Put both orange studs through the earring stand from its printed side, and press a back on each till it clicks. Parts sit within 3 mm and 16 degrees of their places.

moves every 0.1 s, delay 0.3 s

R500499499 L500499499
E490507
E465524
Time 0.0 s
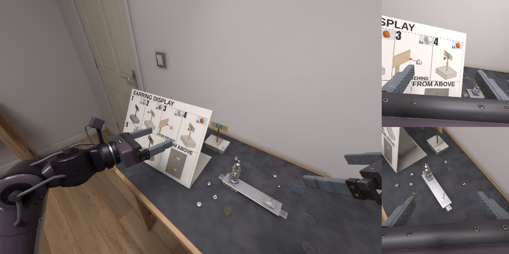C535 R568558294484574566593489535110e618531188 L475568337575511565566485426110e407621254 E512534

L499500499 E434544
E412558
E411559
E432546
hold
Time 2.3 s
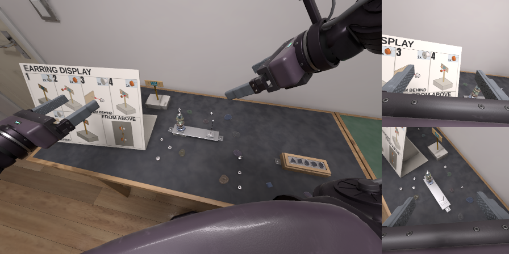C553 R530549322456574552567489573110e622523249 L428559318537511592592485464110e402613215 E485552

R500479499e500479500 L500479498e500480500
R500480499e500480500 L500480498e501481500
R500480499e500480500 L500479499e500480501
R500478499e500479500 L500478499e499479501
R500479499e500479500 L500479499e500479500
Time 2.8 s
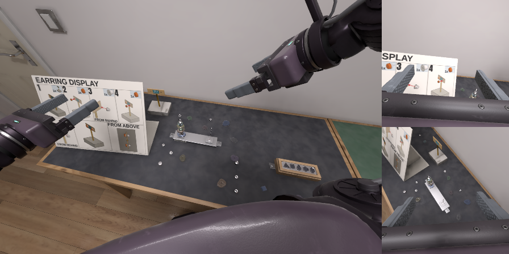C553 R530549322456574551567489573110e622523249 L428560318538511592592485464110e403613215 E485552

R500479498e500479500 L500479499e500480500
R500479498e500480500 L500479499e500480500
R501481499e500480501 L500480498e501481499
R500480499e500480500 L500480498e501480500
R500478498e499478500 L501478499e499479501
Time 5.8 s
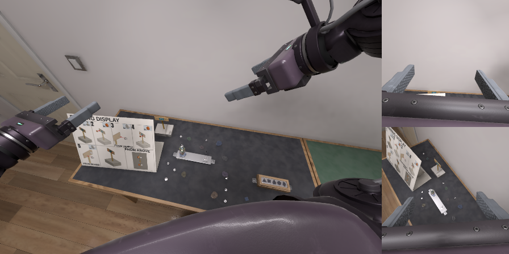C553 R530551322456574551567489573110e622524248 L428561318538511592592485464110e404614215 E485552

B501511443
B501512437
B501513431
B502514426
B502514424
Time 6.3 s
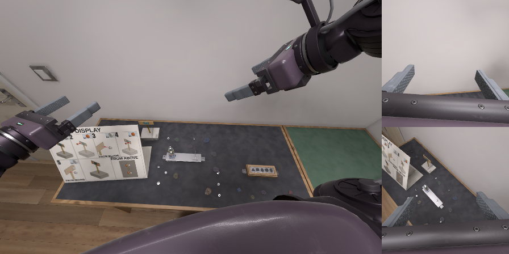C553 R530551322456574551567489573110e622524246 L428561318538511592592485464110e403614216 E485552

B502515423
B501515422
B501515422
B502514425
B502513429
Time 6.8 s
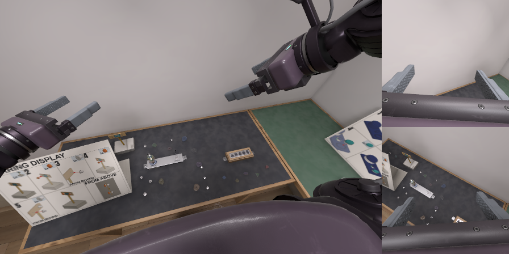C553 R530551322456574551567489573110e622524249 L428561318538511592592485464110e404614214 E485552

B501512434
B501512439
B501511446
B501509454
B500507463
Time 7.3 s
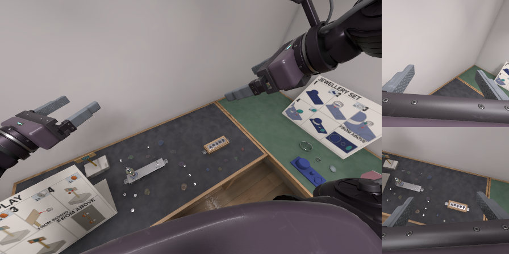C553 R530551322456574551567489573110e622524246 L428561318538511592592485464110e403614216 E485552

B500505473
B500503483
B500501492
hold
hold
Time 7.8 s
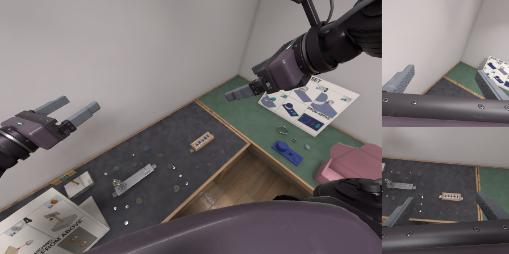C553 R530550322456574552567489573110e622524249 L428561318538511592592485464110e404614214 E485552

hold
R499503504500498501460 L494504495498501502460
R497508512501496503460 L487511490496503504460e487490484
R495514523501494506460 L477520486493505506460e477479466
R494518531501491507500 L469527481491507508500e472467457
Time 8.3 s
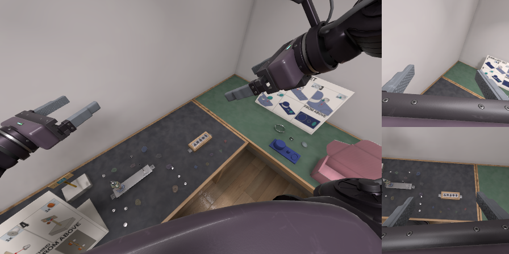C553 R530551322456574551567489573110e622525250 L428561318538512592592485464110e403614213 E485552

R492522535501489508500 L464530478489508510460e472460456
R491525535502489509460 L463531476488508511460e476460465
R489529528502491508460 L462532475488508511464e479459471
R486531518502492507463 L462532475489508510500e480454474
R481533505501494506500 L461532475488508510500e481451479
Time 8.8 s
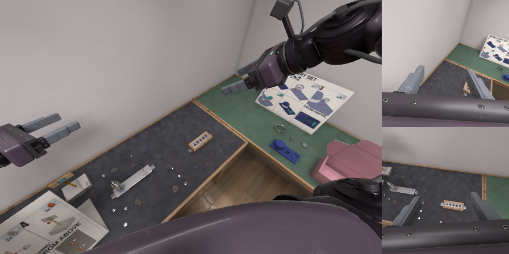C553 R526562340437565542553497584067e624539263 L410577307545536582589493454053e390596193 E485552

R480532496501496504500 L461531475488508511500e482452489
R484525494501497503500 L461532476488508511500e484460498
R491516495501498502500 L462533478489508510500
R496508496 L463535483490507509500
L465537489492505508500
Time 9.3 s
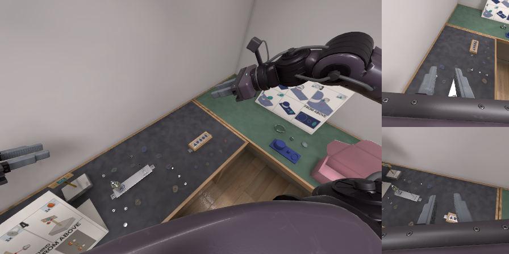C553 R517579344427558536544500590030e624545268 L388595294547561564581499441031e381572183 E485552

R501500499 L466540494494504506500
L467541498495503505500
L467542500495503505500
L467542500495503504500e488482529
L469540501496502504500
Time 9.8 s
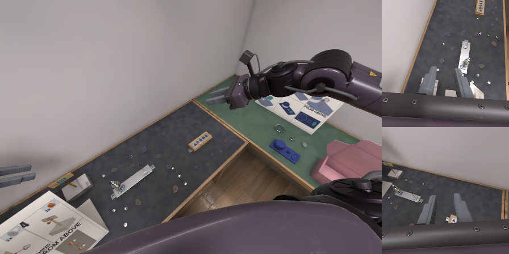C553 R516581344426557536543500590030e624546268 L368616290544575549574500433031e374562191 E485552

L471535501497501504500
L479526499497501504500e493478526
L487516498498501503500e497482520
L495507499
L499501499
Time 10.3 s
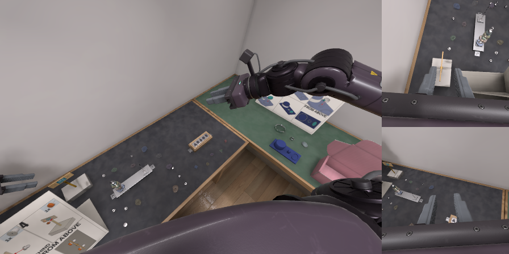C553 R516581343426557536543500590030e624545268 L351637290541581541571500429031e369550206 E485552

hold
hold
hold
hold
R503500498 L503498499
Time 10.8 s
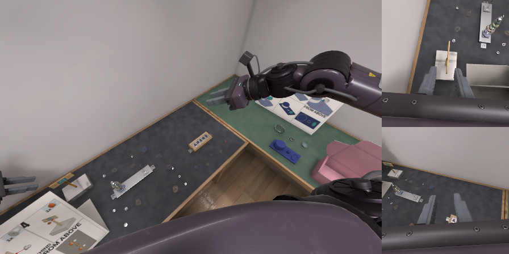C553 R516582343426557536543500590030e624545268 L349640290541582540571500429031e369549209 E485552

hold
R503499498
hold
hold
hold
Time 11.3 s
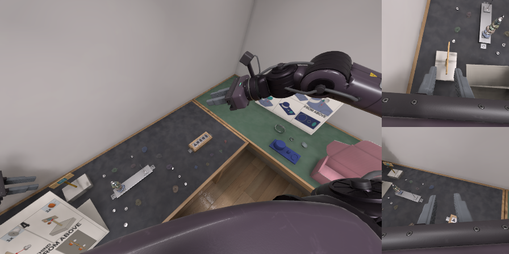C553 R516582343426557536543500590030e624544267 L350640290540582541571500429031e369549209 E485552

L503502500
L506506502
L510512505
L512517507501501500500e499490513
L513519507e499490516
L512517508e499492517
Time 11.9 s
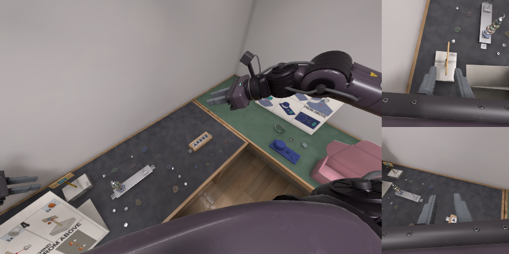C553 R516582343426557536543500590030e624544267 L351642291541582540571500429031e369548210 E485552

L512516507
L509513506
L507511505e500498515
L506509504
L505506503
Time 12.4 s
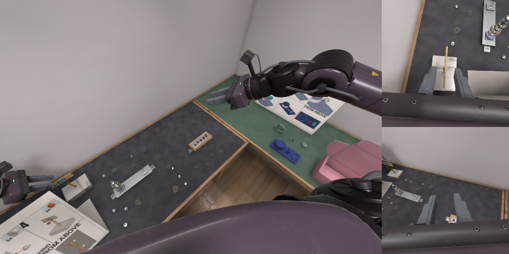C553 R516581343426557536543500590030e624544267 L357652296541582540570500428031e368545219 E485552

L503504501
hold
L501499499
L501498499500500500469
hold
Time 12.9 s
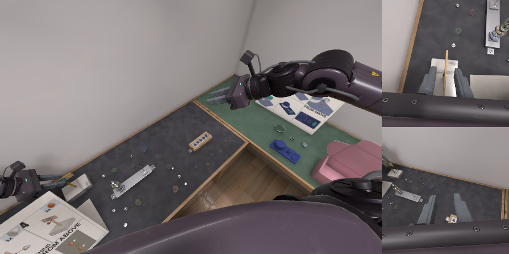C553 R516581343426557536543500590030e624544267 L360656298541582541570500429031e368545223 E485552

hold
hold
hold
hold
hold
hold
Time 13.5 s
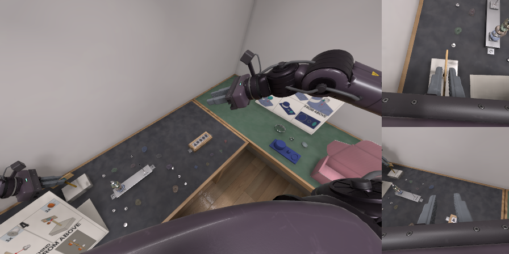C553 R516581343426557536543500590030e624544267 L359656298541582541570500429003e368545223 E485552

L501495499
L501490499
L502481500
L503473501501499500500
L506465503501497500500e502490484
L509461505501495500500e502498476
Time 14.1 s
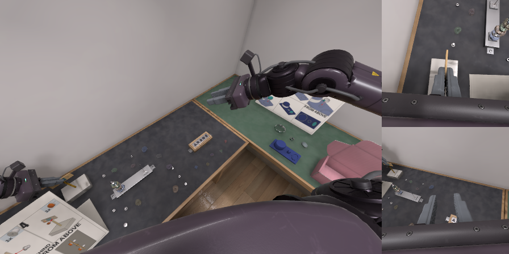C553 R516581343426558536543500590030e625544267 L360653297541582540570500429003e369543220 E485552

L513461508501493500500e501518466
L517465510502492499500e503541469
L525473513502492498500e503545478
L530481516502492499500e503534490
L534489519501492499500e501518500
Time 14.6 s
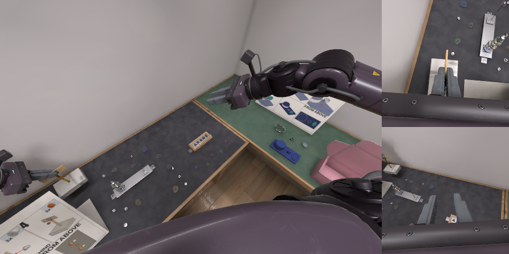C553 R516581343426557536543500590030e624544267 L363637301536583543577500436003e369550205 E485552

L537492523501491499500e500514507
L539495523501491500500e502522508
L539496523501492500500
L538496522501492499500
L538496523502491499500
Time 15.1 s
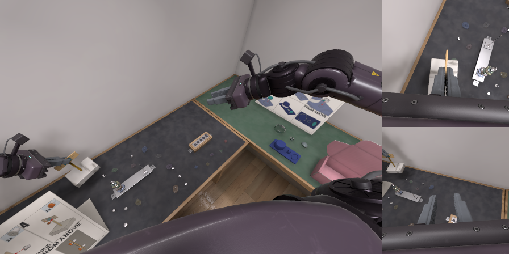C553 R516581343426557536543500590030e624544267 L381631312529582549586500449003e371564205 E485552

L537496523502491499500
L538497522501492499500
L538497523501492499500
L538497522501492499500
L538496522501491499500
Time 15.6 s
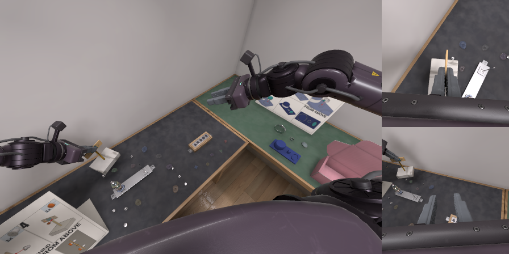C553 R516581343426557536543500590030e624544267 L401631325520582554594501465003e375581216 E485552

L538497522501491499500
L537497522501492499500
L537497521500492499500e525519539
L537498522500491499500
L538501522501491499500
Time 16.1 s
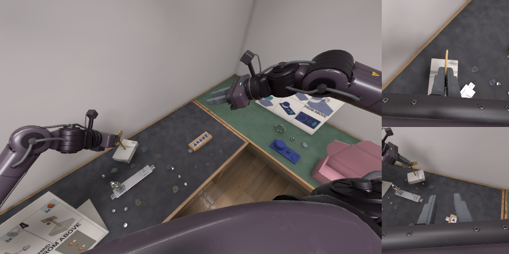C553 R516581343426557536543500590030e624544267 L424631339510582557598501482003e384593235 E485552

L538507522501491500500
L539512522500491500500
L540515522500490499500
L540517522500490499500
L539519522500490499500
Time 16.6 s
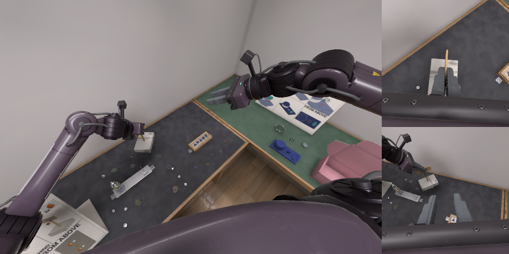C553 R516581343426557536543500590030e624544266 L445635353499582558600501500003e400600254 E485552

L538519522500490499500
L533519519500491499500
L525519514500493499500
L515518507500496500500
L506516501
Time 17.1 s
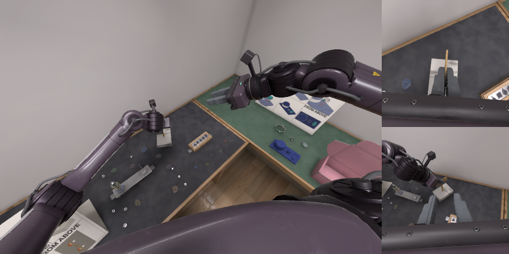C553 R516581343426557536543500590030e624544266 L466647366488581557598500520003e416599268 E485552

L500512498
L498508498500500499500
L499504498
L500502498
hold
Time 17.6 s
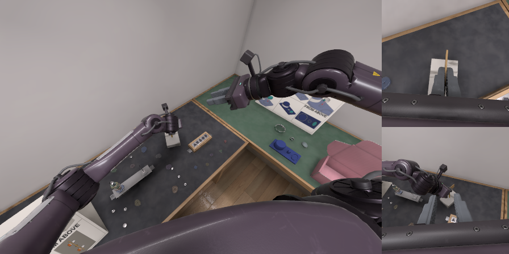C553 R516581342426557536543500590030e624544266 L471656369486581556597500524003e421598271 E485552

L500500498500500500500
hold
hold
L499497498
hold
hold
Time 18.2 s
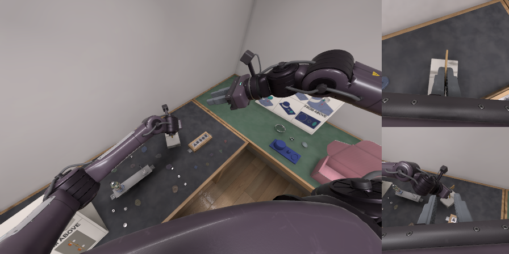C553 R516581343426557536543500590030e624544267 L471656369486581556597500524003e421598272 E485552

hold
hold
L499497498
hold
hold
L499499498500500500528
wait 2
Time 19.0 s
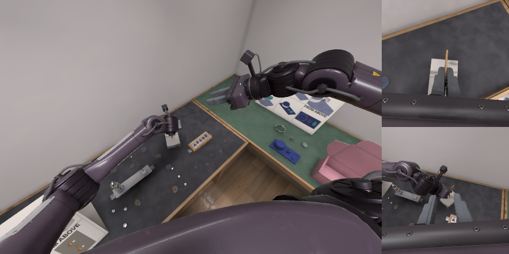C553 R516581343426557536543500590030e623544266 L471656369486582556597500524003e421598271 E485552

hold
hold
hold
R499500498 L500499498
R497505494500499502500 L500497496
R494511490500497505500 L500494493
